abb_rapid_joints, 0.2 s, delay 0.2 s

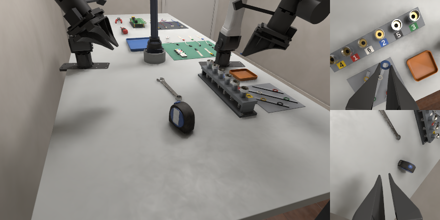R joints 13 4 95 64 59 27, 340 -129 975, 12 56 -82, 14 81 57, 14. L joints -12 5 100 84 77 49, 302 279 938, -10 -26 -96, -89 45 -3, 17. Camera 937 -35 1152, -83 8 -56, 8 100 2
T_ROB_R: MoveAbsJ [12.8,4.3,95.3,64.4,58.9,27.2], vmax, fine, tool0;
T_ROB_R: g_MoveTo 14.3;
T_ROB_L: MoveAbsJ [-12.2,5.3,99.6,84.2,76.5,49.4], vmax, fine, tool0;
T_ROB_L: g_MoveTo 17.1;

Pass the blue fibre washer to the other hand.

T_ROB_R: MoveAbsJ [22.9,-4.9,110.2,42.0,54.6,46.8], vmax, fine, tool0;
T_ROB_L: MoveAbsJ [1.3,7.3,100.0,81.0,68.7,67.0], vmax, fine, tool0;
T_ROB_L: g_MoveTo 15.7;
